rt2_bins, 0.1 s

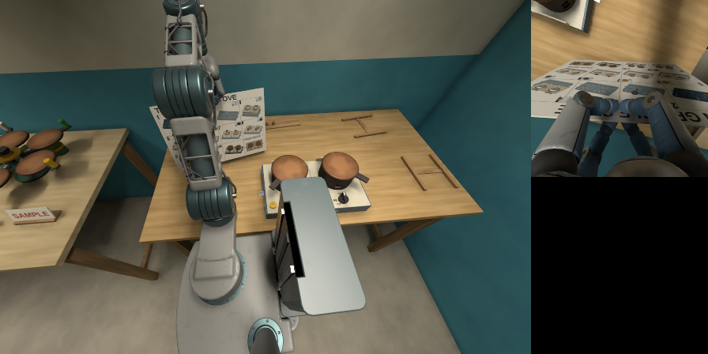R 73 -553 311, -1 0 -100, 89 -45 0, 8, tips 0 -14 154, 13 0 154, 0 13 154, -12 0 154. Base. Head -96 55. Camera -67 91 708, -6 -57 -82, -100 10 0

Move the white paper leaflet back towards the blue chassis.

0 108 129 128 128 128 122 254 128 128 128 128 128 128 128 128 128 128 128 128 128 128 128 128 128
